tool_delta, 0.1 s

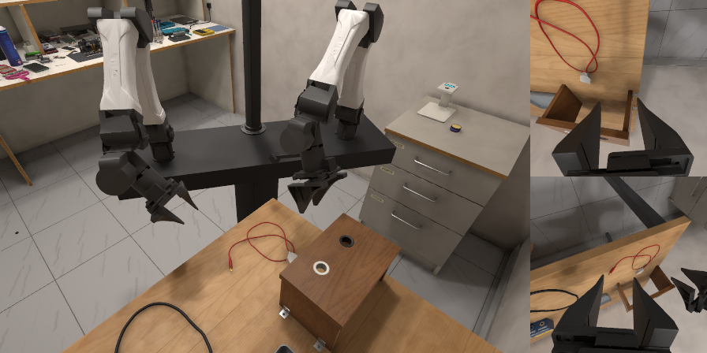R -181 532 486, 66 72 -21, 69 -46 56, 44. L 113 529 516, 23 83 -50, 69 23 69, 55. Camera 622, 1 65 76, 100 -1 0

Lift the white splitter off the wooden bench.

R496510507499506476497 L506468508497493523500
